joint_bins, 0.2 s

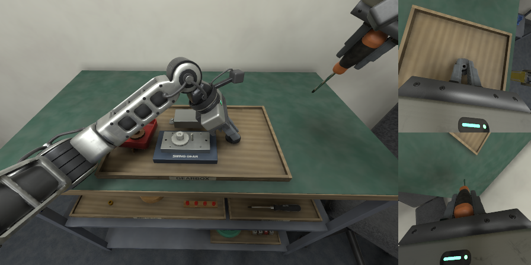R joints 119 61 -92 112 -93 90 -86, 472 -275 239, 49 -6 -87, 62 73 30, 29. L joints 53 13 -51 94 -112 83 -25, 444 -72 40, 3 -60 -80, -100 -4 0, 13. Torso joints 362. Base. Head 3 46. Camera 120 4 376, 69 4 -72, 6 -100 0

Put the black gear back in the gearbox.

128 128 128 128 128 128 128 44 138 127 132 131 134 137 135 0 128 128 128 128 128 128
